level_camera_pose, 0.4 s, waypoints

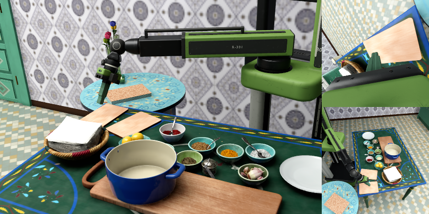R -307 718 1595, -36 86 -38, 59 52 62, 0. Camera 800, -2 43 90, 100 5 0
R423680649464586462559552562000

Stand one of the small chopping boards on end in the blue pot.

R423691649463585462558553562000
